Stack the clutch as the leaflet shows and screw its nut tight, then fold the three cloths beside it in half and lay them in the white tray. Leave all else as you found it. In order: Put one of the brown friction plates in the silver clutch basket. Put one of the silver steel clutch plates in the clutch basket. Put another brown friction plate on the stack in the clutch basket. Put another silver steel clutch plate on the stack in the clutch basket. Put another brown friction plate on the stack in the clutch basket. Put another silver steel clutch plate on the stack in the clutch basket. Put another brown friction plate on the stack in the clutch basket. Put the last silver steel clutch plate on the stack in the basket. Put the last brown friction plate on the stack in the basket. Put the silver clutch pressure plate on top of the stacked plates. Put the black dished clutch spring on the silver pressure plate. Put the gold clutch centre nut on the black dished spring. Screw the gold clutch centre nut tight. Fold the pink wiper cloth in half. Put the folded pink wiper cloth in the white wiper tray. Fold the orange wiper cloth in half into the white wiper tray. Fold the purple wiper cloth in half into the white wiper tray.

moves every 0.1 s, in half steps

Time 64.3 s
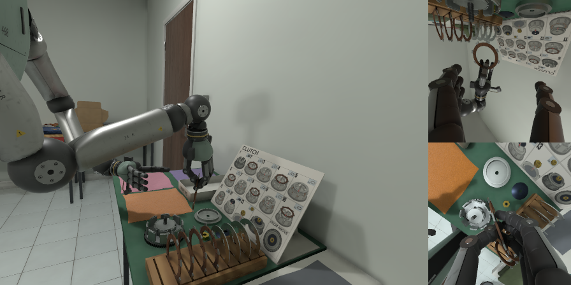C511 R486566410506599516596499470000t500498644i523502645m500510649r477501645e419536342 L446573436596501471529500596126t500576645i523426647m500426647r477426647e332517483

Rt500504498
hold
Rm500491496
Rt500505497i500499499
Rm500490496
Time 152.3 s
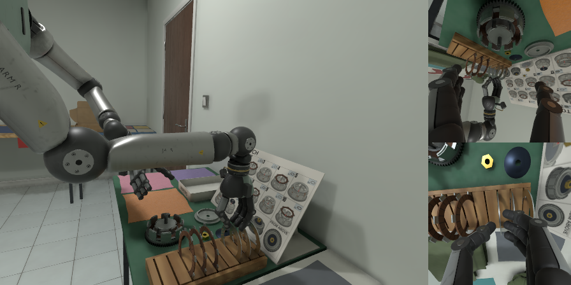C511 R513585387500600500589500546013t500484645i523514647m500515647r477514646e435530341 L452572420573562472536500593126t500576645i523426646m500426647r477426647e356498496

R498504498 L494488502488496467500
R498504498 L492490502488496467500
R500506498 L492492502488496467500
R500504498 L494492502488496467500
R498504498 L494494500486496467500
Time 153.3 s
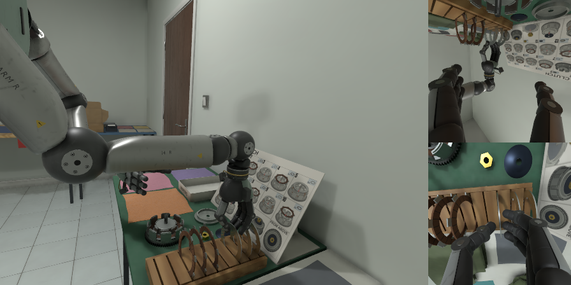C511 R513588387500600500589500546011t500484645i523514647m500512646r477514646e435530341 L450569421595511471530499596126t500576645i523426646m500426647r477426647e344514487

hold
Rm500503501
hold
Ri500498500m500502501r500499500
Rt500504500i500495500m500498501r500496500
Ri500495500
Ri500495500m500497501r500496501
Rt500504500i500495499m500496500r500496500
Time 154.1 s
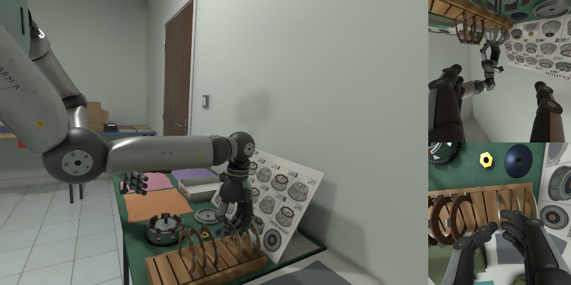C511 R513588387500600500589500546005t500487645i523510647m500510646r477511646e435530341 L450569421595510470530499595126t500576645i523426646m500426647r477426647e344514486

Rt500504500i500495500m500495500r500495500
R498498498i500495500m500495500r500494500
Ri500497500
Rt500503499i500499499m500499499r500499499
Rt500508496i500498498m500498498r500499498
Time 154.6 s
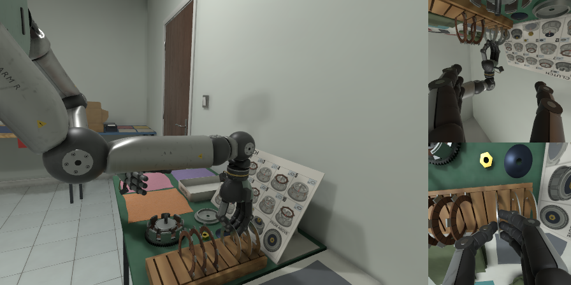C511 R513588387500600500589500546000t500489645i523506647m500506647r477506647e435530341 L450569421595510470530499595126t500576645i523426646m500426647r477426647e344514486

Rt500511495i500496498m500497498r500497498
Rt500510495i500496498m500496498
Ri500494498m500495498r500495498
Rt500509496
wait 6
R500498496
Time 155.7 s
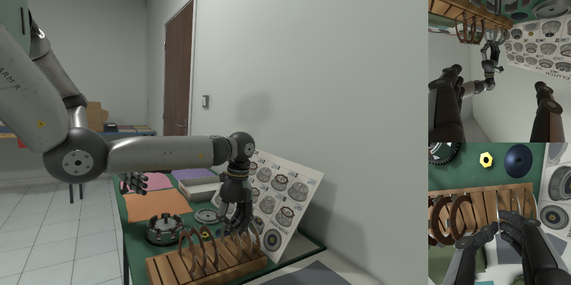C511 R513588387500600500589500546000t500491644i523506647m500506646r477507646e435530341 L450569421595510470530499595126t500576645i523426646m500426647r477426647e344514486

hold
hold
hold
R498496498
R498492498
R498486498
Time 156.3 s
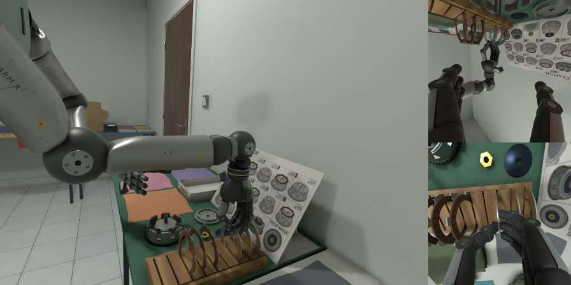C511 R513587387500600500589500546000t500491644i523506647m500506646r477507646e435530340 L450569421595510470530499595126t500576645i523426646m500426647r477426647e344514486

R498480498
R500476498
R500472498
R498464498
R498458500
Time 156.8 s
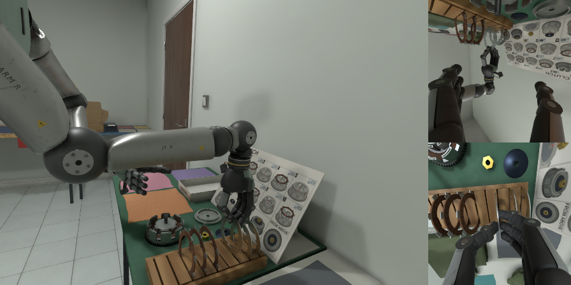C511 R513580387500600500589500546000t500491644i523506647m500506646r477507646e435530341 L450569421595510470530499595126t500576645i523426646m500426647r477426647e344514486

R492450508
R485446521
R479446531
R476452539
R472458543
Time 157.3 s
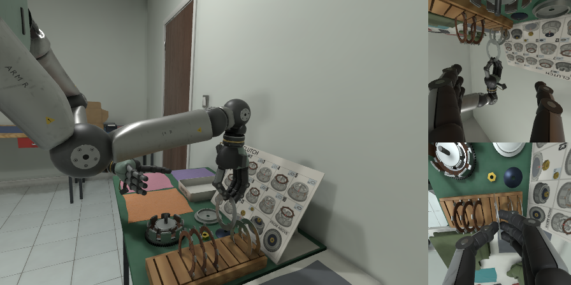C511 R509567395500600500589500546000t500491644i523506647m500506646r477507646e436528344 L450569421595510470530499595126t500576645i523426646m500426647r477426647e344514486

R468462546
R464470546502504500500
R462476542502510500500
R462482534504516502500
R465488522506522502500
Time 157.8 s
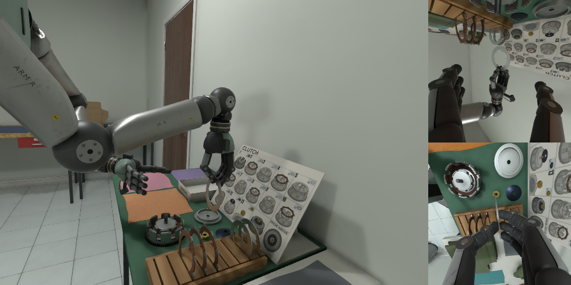C511 R499560407500600502593499538000t500491644i523506647m500506646r477507646e433528349 L450569421595510470530499595126t500576645i523426646m500426647r477426647e344514486

R471494511506526502500
R474496505506526502500
R478494503506526500500
R478496501506526500500
R480496499506526502500i500494497
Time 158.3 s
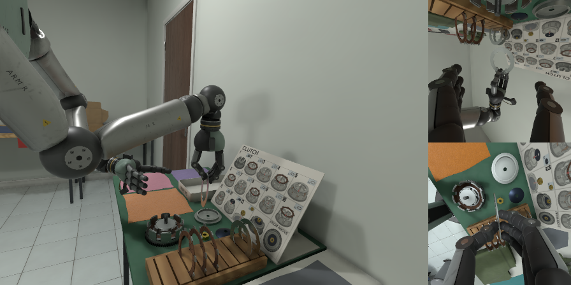C511 R492559409501600508599498514000t500491644i523506647m500506646r477507646e428531348 L450569421595510470530499595126t500576645i523426646m500426647r477426647e344514486

R480496499506526502500
R482498497506526500500
R484498495506526500500
R482498493506526502500
R482496493506526502500
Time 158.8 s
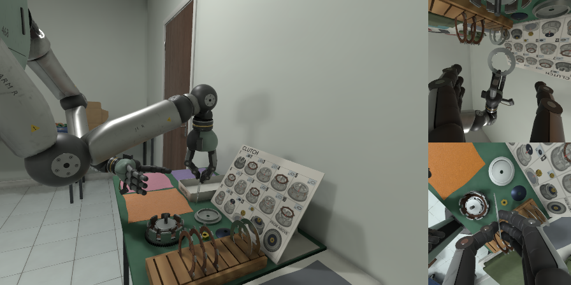C511 R487559409502599513599499488000t500491644i523505646m500506646r477507646e424533344 L450569421595510470530499595126t500576645i523426646m500426647r477426647e344514486

R484498491506526500500
R486498493506524500500
R488498495504518500500
R492498494502512500500
hold
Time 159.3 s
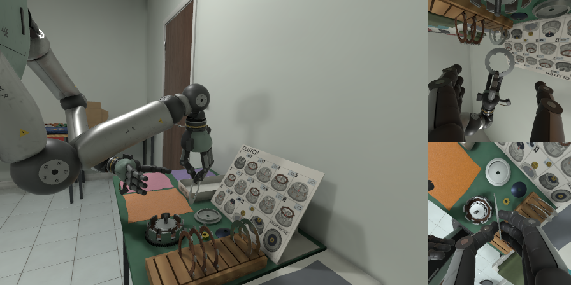C511 R484559408505598517596500471000t500491644i523505646m500506646r477507646e422536341 L450569421595510470530499595126t500576645i523426646m500426647r477426647e344514486

R498498496500502500500
hold
hold
L515498489498498502500
L535498480498494502500
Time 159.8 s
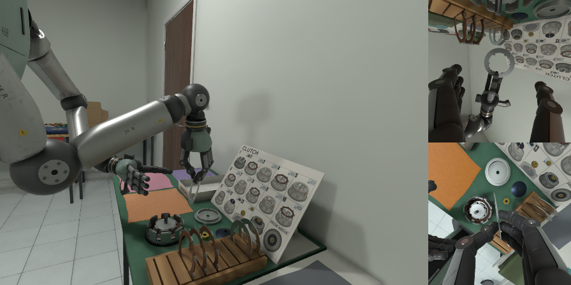C511 R484559407505599516596500471000t500491644i523505646m500506646r477507646e422536340 L452569420595511472529500596126t500576645i523426646m500426647r477426647e345515486

L555500475498494502500e545520478
L565502473500494504500
L571502473500496504500
R500498498 L571502473498496504500
L569504475
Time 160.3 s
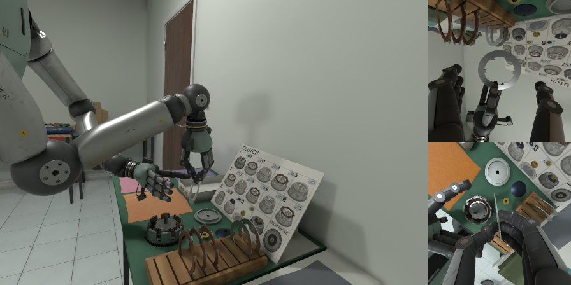C511 R485559407505599516596500471000t500491644i523505646m500506646r477507646e422536340 L471570414596513476524502597126t500576645i523426646m500426647r477426647e357520478

L567504477
L551506483
L534504490
L514502495
hold
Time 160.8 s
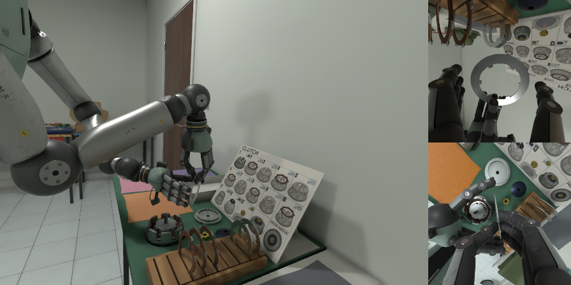C511 R485559407505599516596500471000t500491644i523505646m500506646r477507646e422536340 L482572411596513476524502597126t500576645i523426646m500426647r477426647e366523472

hold
hold
hold
L500498498500500496500t500496500i500504500m500504500r500504500
L500498496500500494500t500492500i500507500m500507500r500507500
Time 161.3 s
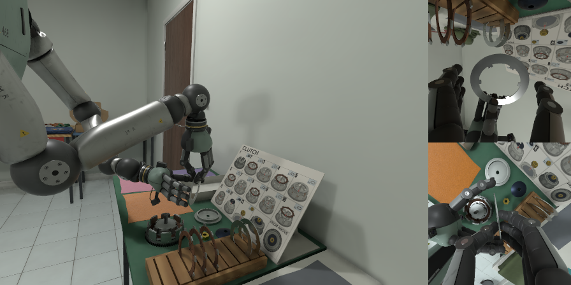C511 R485559407505599516596500471000t500491644i523505646m500506646r477507646e422536340 L482572411596512476524502597126t500573645i523428647m500428647r477428647e366523472

Lt500490500i500510500m500510500r500510500
Lt500489500i500510500m500510500r500510500
Lt500491500i500511500m500510500r500510500
Lt500492500i500511500m500511500r500511500
Lt500500501i500504500m500504500r500504500
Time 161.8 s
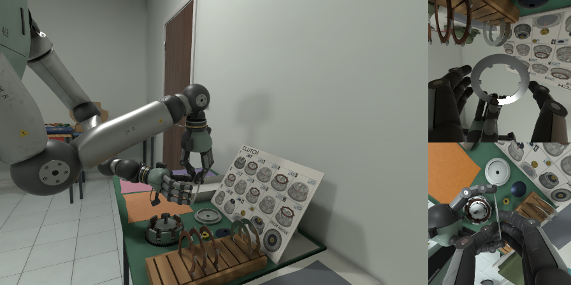C511 R485559407505599516596500471000t500491644i523505646m500506646r477507646e422536340 L482572411596511476524502597103t500562645i523444647m500441647r477444647e366524471

Lt500507500i500504500m500498500r500504500
Lt500501501i500501500m500501500r500499500
Lt500495501i500502500m500503500r500501500
Lt500490501i500504500m500506500r500503500
Lm500506500r500504500
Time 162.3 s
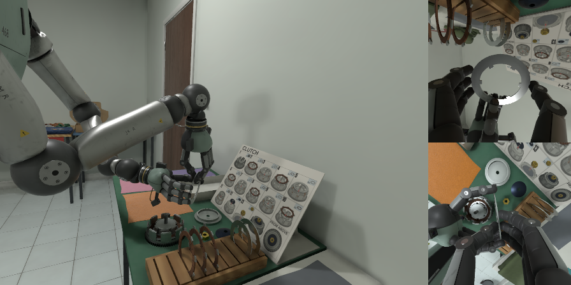C511 R485559407505599516596500471000t500491644i523505646m500506646r477507646e422536340 L482572411596511476524502597103t500563646i523446647m500442646r477446647e366524471

Lt500492500i500505500m500507500r500504500
Lm500507501r500504500
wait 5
Rt500504498i500497498m500498499r500498499
Rt500499500i500499500m500499500r500499500
Ri500501500m500501500r500501500
Rm500501500
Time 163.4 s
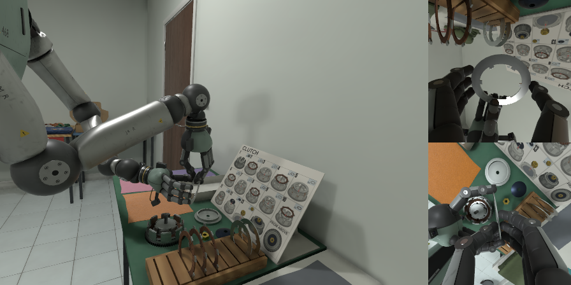C511 R485559407505599516596500471000t500489644i523506646m500507646r477507647e422536340 L482572411596511476524502597103t500563645i523447646m500443646r477447647e366524471

Rt500499500i500501500m500502500r500501500
Ri500502500r500502500
Rt500495500i500505500m500505500r500505500
Rt500491500i500509500m500508500r500508500
Rt500492500i500509500m500508500
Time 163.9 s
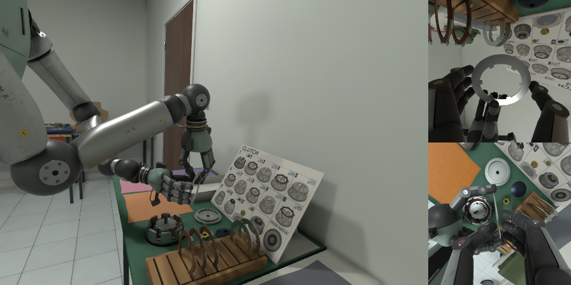C511 R485559407505599516596500471011t500484644i523512646m500513646r477513647e422536340 L482572411596511476524502597103t500563645i523447646m500443646r477447647e366524471

Rt500496500
hold
Rr500501500
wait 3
R498494496
R498488496
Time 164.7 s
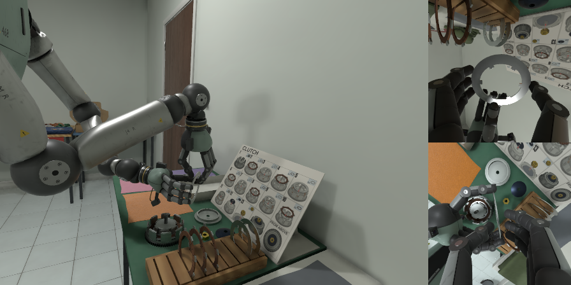C511 R484558407505599516596500471018t500481645i523517646m500517646r477517647e422536340 L482572411596511476524502597103t500563645i523447646m500443646r477447647e366524471

R498482496
R498476494
R498472494
R498478496
R496488496
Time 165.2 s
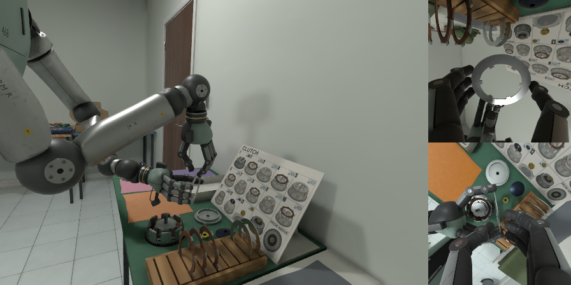C511 R484553406505599516596500471018t500481645i523517646m500517646r477517647e424535340 L482572411596511476524502597103t500563645i523447646m500443646r477447647e366524471

hold
hold
hold
R504502492502496500500t500502500i500497500m500498500r500498500 L496498500502502506500
R507504484502492500500i500499500m500499500 L494498502505504514500
R509504476502488500500t500501500 L490498502507506522500
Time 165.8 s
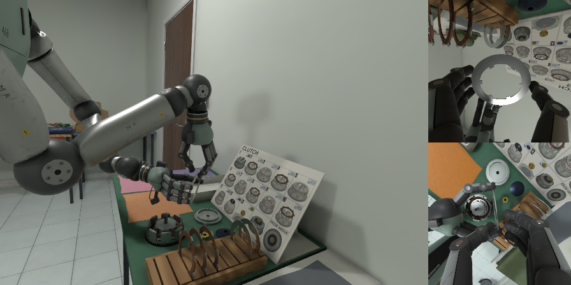C511 R485553405505598517596500474016t500482645i523516646m500516646r477516647e423536340 L481572411595516475525502597103t500563645i523447646m500443646r477447647e366522474

R511504471504484500500 L486500503509506526500
R511506469504482500500t500504499i500497499m500497499r500497499 L484502503511506527500e510458538
R511508469502482500500t500499500i500500501m500499500r500499500 L484502503509508528500t500491501m500505500r500502500e514458535
R511510471502484500500t500503499i500498499m500498499r500498499 L486502503509508528500e514462531
R509510472500484500500t500506498i500497499m500497499r500497499 L486504503511506527500e515464525
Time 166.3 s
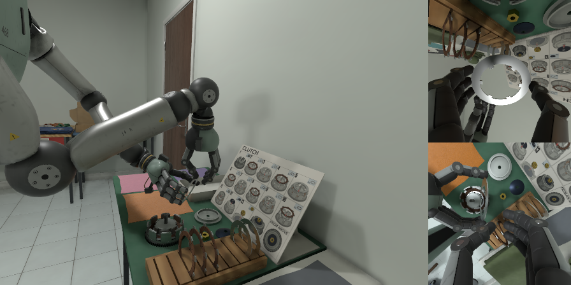C511 R488556397502598520599501489013t500484644i523515647m500514646r477514646e420537340 L477573412586542471531501595103t500563645i523447646m500442646r477446647e367512484

R509508472500482500500t500500501i500499500m500501500r500501500 L486502501511506527500
R509510472502482500500t500502500i500499500m500499500r500499500 L486504503509506528500
R507512472502484500500t500497502i500501501m500501501r500502501 L486504501509506528500
R505514474500484498500t500498501 L484506501511504527500
R505514474500482498500 L484506501511504527500
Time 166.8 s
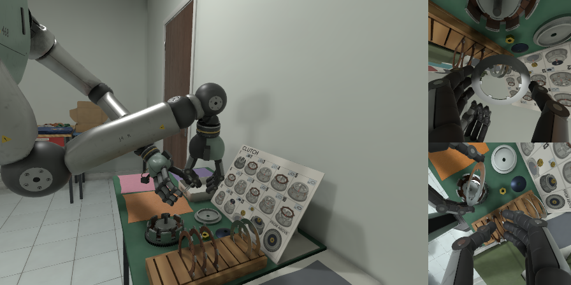C511 R491559390498598521600500506011t500485645i523514646m500514646r477513646e417537340 L473575413571565473536500593102t500562645i523447646m500442646r477446647e373503487

R505514476500482500500 L484508501511504527500
R501512476498484500500 L486508501511504527500
R497512474496484498500 L486508501511502527500
R493512474496484498500 L484506499513502529500
R487510475494484498500 L484506499513502529500
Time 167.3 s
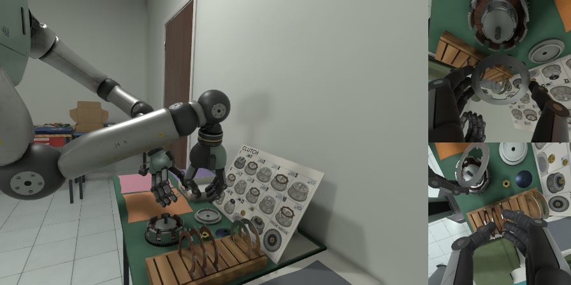C511 R491563384496598518598500522012t500484645i523514647m500514646r477514647e416538339 L469578413551583479538500592102t500562645i523447646m500442646r477446647e384499485

R485510473492486496500 L484506499513502527500
R485510475492486496500 L482506499511502527500
R483512475490486496500 L484506499511502527500
R479514475490486496500 L484508499513502529500
R479514475490486496500 L484510499513502529500
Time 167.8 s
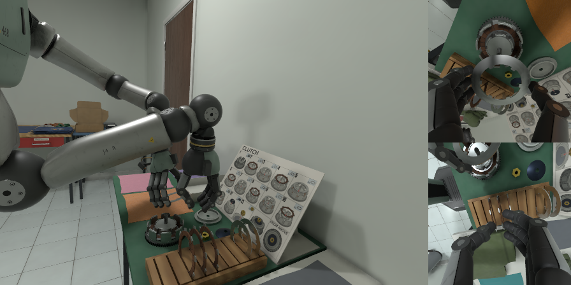C511 R487567377497600509594499535012t500484645i523514647m500514646r477514647e413540332 L465581414527596488540500592102t500562645i523447646m500442646r477446647e397495476

R479516477490486496500 L484512499513502527500
R479522477490488496500 L486518499511502527500
R479528477492488496500 L484526499511502525500e549482446
R485536485494492498500 L488544499509500520500e540488450
R492540492 L494560500507500512500e524508455
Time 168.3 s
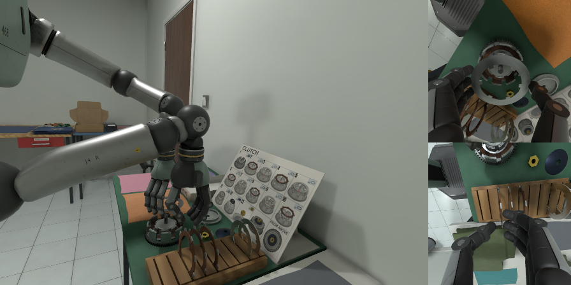C511 R482574371500600501589500546012t500484645i523514647m500514646r477514647e409542324 L461589414503600498541501591102t500562645i523447646m500442646r477446646e409492463

R496534496498498500500 L496556500
R498522500 L496538502
R498508502 L496518500500500500500
L498504500
hold
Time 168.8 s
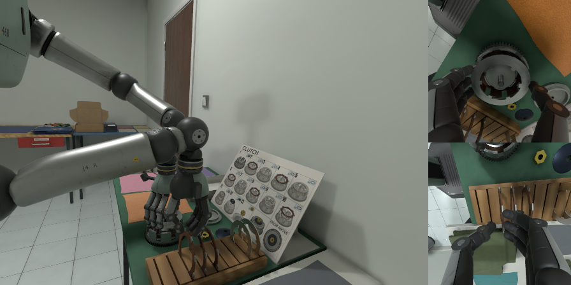C511 R482580370499600500589501546012t500484645i523514647m500514646r477514647e408542323 L460598414500600499541501591102t500562645i523447646m500442646r477446646e410496458

hold
L498500500
L498502500
L496504500
L496504500
L496506500500500498500
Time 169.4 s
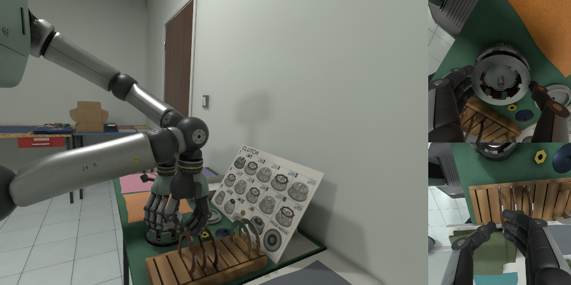C511 R482580370499600500589501546012t500484645i523514647m500514646r477514647e408542323 L460599414501600499541501591102t500562645i523447646m500442646r477446646e410496458

L496506500
L496504502
L498502502
L498500500
hold
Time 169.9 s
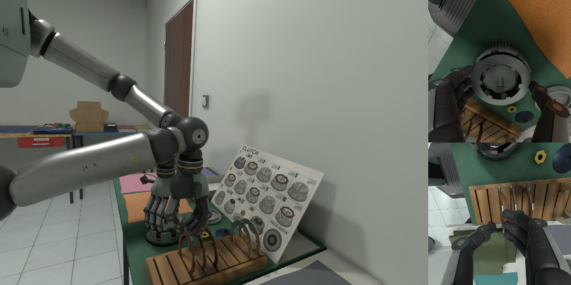C511 R482580370499600500589501546012t500484645i523514647m500514646r477514647e408542323 L460601414501600499541500591102t500562645i523447646m500442646r477446646e409497458

hold
Lt500494501i500503500m500505501
Lt500498500i500501500m500502500r500501500
Lt500501500i500499500m500499500r500499500
hold
Lt500501500i500499500m500499500r500499500
Li500499500m500499500r500498500
Lt500502500i500495500m500497500r500495500
Lt500504500i500491500m500494500r500492500
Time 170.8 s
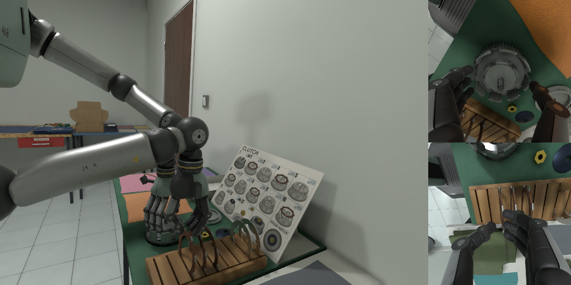C511 R482580370499600500589501546012t500484645i523514647m500514646r477514647e408542323 L460601414501600499541500591106t500564644i523445646m500440646r477443647e409497458

Lt500503500i500491500m500495500r500493500
Lt500500501m500497501r500495500
Li500498500
hold
Lm500501500
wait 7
L498476500t500503500i500496500m500496500r500496500
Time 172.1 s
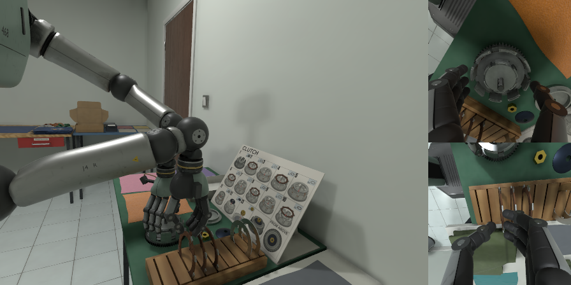C511 R482580370499600500589501546012t500484645i523514647m500514646r477514647e408542323 L460601414501600499541500591112t500566645i523436646m500436647r477436647e409497458

R498500500502500498500 L498452500t500507500i500493500m500493500r500493500
R498500502 L496432502500500496500t500509500i500491501m500494501r500494501
R498500502500500496500 L494422502496500490500i500494500m500494500r500494500e494458546
R498500502500500496500 L488436507491498480500t500504500i500497500
R498502502502500498500 L484456509487498473500
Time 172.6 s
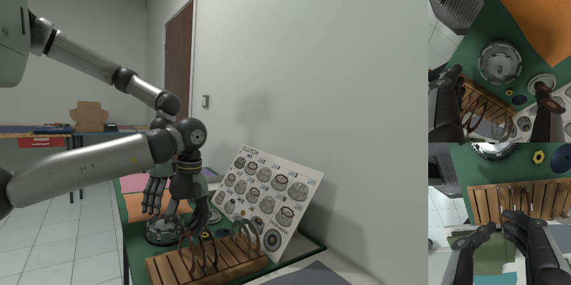C511 R482580371502600501589498546012t500484645i523514647m500514646r477514647e407543323 L459584415510599496541500591126t500575645i523427647m500427647r477427647e406489469

R498502502502500498500 L481470511484498469500m500499500r500499500
R496502502 L483476511484498467500
R498502502502500496500 L484482509484498469500
R500504500 L484484507486498467500
R498504498 L484486505486498467500
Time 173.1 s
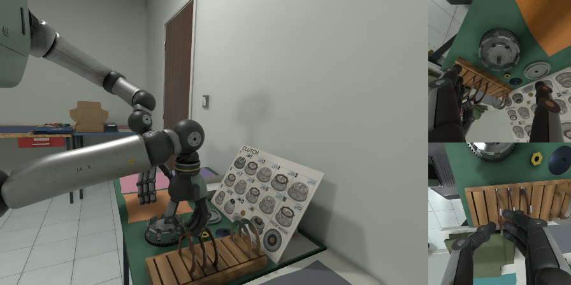C511 R482581372504600502588496546012t500484645i523514647m500514646r477514647e406543322 L456578417539590484539500592126t500576645i523426647m500426647r477426647e385492488

R498504498502502498500 L484488507484498467500
R498504500 L488486507484498467500
R498504500500500498500 L488486507486498467500
R498506498500498498500 L488488505486498467500
R500506496502500498500 L490486502486498465500
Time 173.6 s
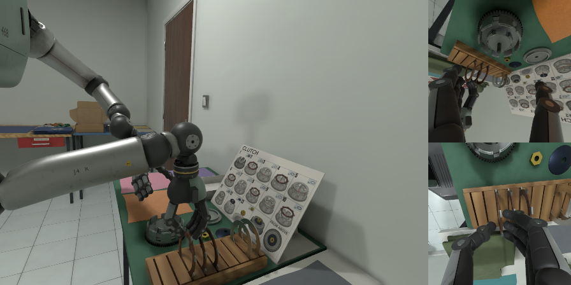C511 R482583372505600503589494546012t500484645i523514647m500514646r477514647e405543321 L453574419565572474537500593126t500576645i523426647m500426647r477426647e362496496

R500506496502500498500 L490486502486496465500e444520503
R498506498 L492488504486496465500
R498504498 L494490502488496465500
R498504498 L492490504488496465500
R498506498 L492490502486496465500
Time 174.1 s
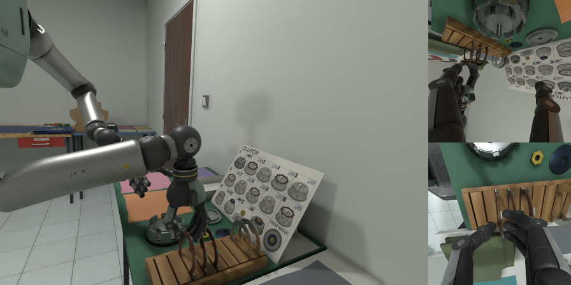C511 R482585372506600503588493546012t500484645i523514647m500514646r477514647e404543321 L451570420584544470534500594126t500576645i523426647m500426647r477426647e349503495

R498506496 L492494502486494465500
R496504496 L494496500488494465500
R496504496 L496496500490496466500
L496498498491496474500
R498502498 L496500498493496484500
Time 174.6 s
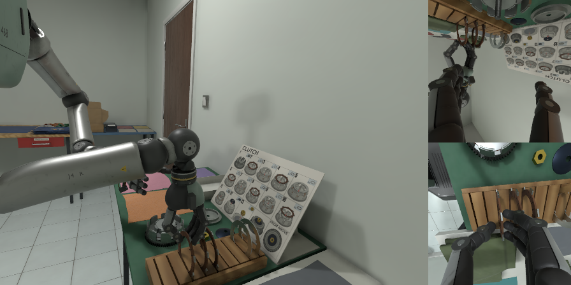C511 R482586371506600503588493546012t500484645i523514647m500514646r477514647e403543321 L450569421595514471530500595126t500576645i523426647m500426647r477426647e344513488

L498500496498498492500
L500498498
hold
hold
Rt500502500i500498500m500499500r500498500
Rt500505500i500495500m500495500r500495500
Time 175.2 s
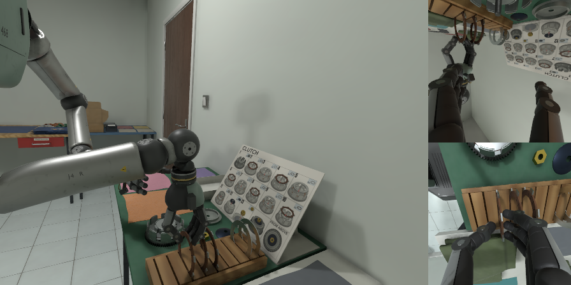C511 R481586371506600503588493546012t500484645i523514647m500514646r477514647e403543320 L450569421595511471529500596126t500576645i523426647m500426647r477426647e344514486

Ri500495500
Rt500505500i500495500m500495500r500495500
Rt500505500i500495500m500495500r500495500
Rt500505500i500495500m500495500r500495500
Rt500501500i500498500m500498500r500498500
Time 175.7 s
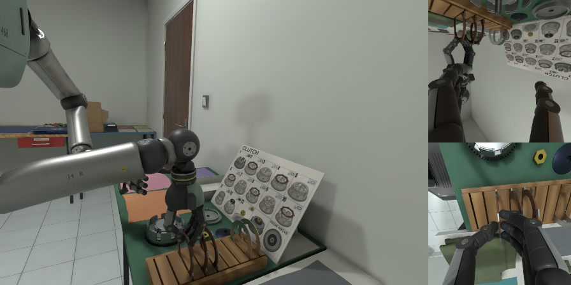C511 R481586371506600503588493546000t500490646i523507647m500508647r477508647e403543320 L450569421595511471529500596126t500576645i523426647m500426647r477426647e344514486

Rt500504498i500498499m500499499r500498499
Rt500509496i500497498m500497498r500496498
Rt500512494i500495497m500496497r500495497
Rm500496498
Ri500494497m500495498r500494497
hold
Ri500494498
hold
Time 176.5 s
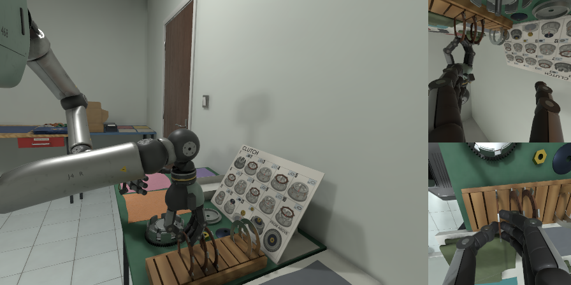C511 R481586371506600503588493546000t500491645i523507646m500508646r477507647e403543320 L450569421595511471529500596126t500576645i523426647m500426647r477426647e344514486

hold
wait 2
R500496498
R500492498
R498486498
R498482498
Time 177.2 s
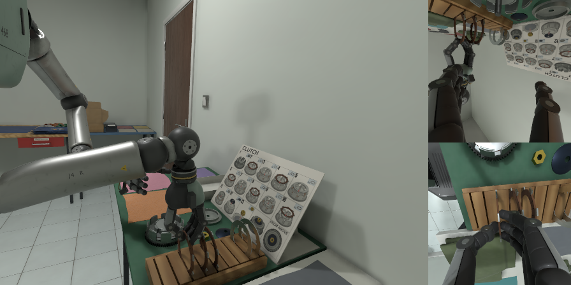C511 R481585371506600503588493546000t500491645i523507647m500508646r477507647e403543321 L450569421595511471529500596126t500576645i523426647m500426647r477426647e344514486

R500476498
R500472498
R498468498
R496462502
R489462519
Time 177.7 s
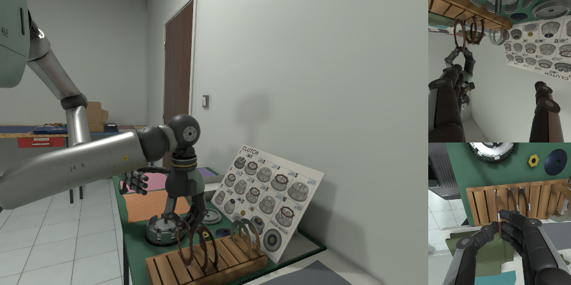C511 R481577372506600503588493546000t500491645i523507647m500508646r477507646e405543321 L450569421595511471529500596126t500576645i523426647m500426647r477426647e344514486

R480466537
R472472549
R472478551
R471482554
R473484553
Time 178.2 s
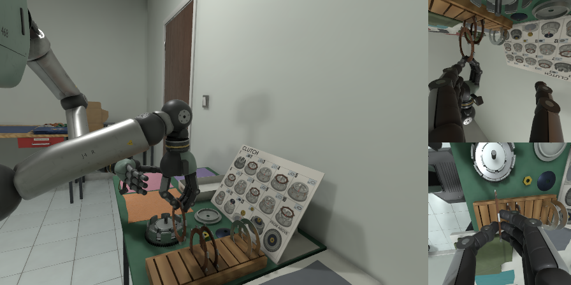C511 R475570385507600503588493546000t500491645i523507647m500508646r477507646e408542324 L450569421595511471529500596126t500576645i523426647m500426647r477426647e344514486

R478480545502508502500
R486476537504516506500
R497480528508520508500
R503486520508522508500
R507490514508524506500
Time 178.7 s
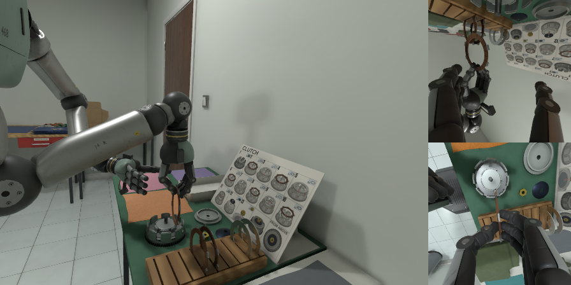C511 R472565395503600507594495533000t500491645i523507647m500508646r477507646e411541331 L450569421595511471529500596126t500576645i523426647m500426647r477426647e344514486

R509490512506524506500
R508490510506524506500
R511490511506524506500
R511490511506524504500
R511490513506524504500
